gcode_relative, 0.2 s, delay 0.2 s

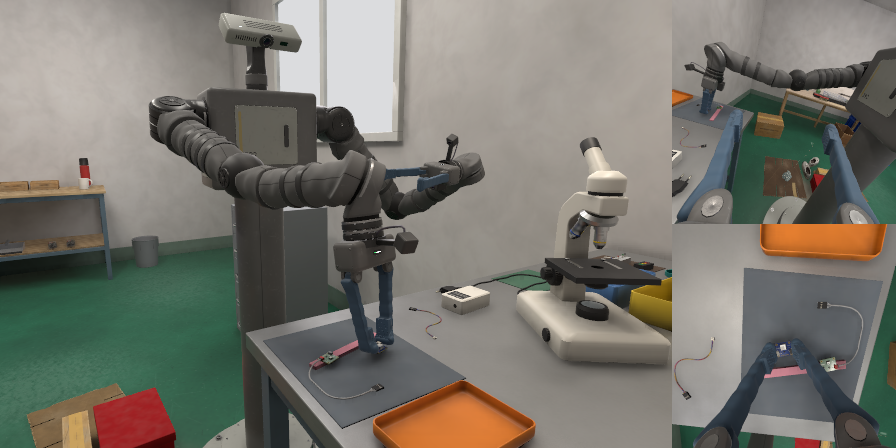R 734 -44 850, 17 5 -98, 31 -95 0, 24. L 384 261 1067, 9 -99 -7, -99 -10 13, 124. Camera 1241 -382 1150, -87 46 -19, 47 88 0

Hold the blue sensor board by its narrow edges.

T1 G91 G1 X-16.3 Y8.3 Z-0.3 A0.0 B-0.3 C-0.7 S19.0
